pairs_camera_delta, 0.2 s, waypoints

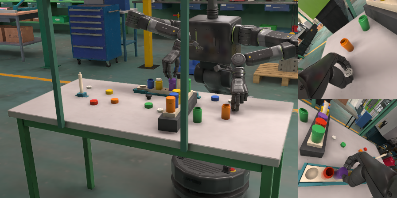R 125 -125 1889, 3 94 33, -75 24 -61, 22, tips 15 28 124, 24 65 126, 6 65 125, -10 41 66, -22 39 59. L 409 39 1684, 3 94 34, 15 -34 93, 22, tips 16 -27 124, 24 -65 125, 6 -65 125, -10 -43 56, -22 -41 51. Base. Camera 632, -3 -94 -34

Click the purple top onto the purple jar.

R: position x=+0 y=+4 z=+1 rotation rx=-0.1 ry=+0.3 rz=+0.4 grip=+1 thumb thumb_x=+0 thumb_y=+0 thumb_z=+0 index index_x=+0 index_y=+0 index_z=+0 middle middle_x=+0 middle_y=-1 middle_z=-1 ring ring_x=+0 ring_y=+0 ring_z=-1 little little_x=+0 little_y=+0 little_z=-1 | L: position x=+0 y=+0 z=+0 rotation rx=-0.3 ry=-0.1 rz=+0.5 grip=-15 thumb thumb_x=+3 thumb_y=-29 thumb_z=-11 index index_x=-3 index_y=+16 index_z=-5 middle middle_x=-1 middle_y=+15 middle_z=-6 ring ring_x=+0 ring_y=+0 ring_z=+0 little little_x=+1 little_y=+1 little_z=+1 | base forward=+0 left=+0 turn_left=+0.0
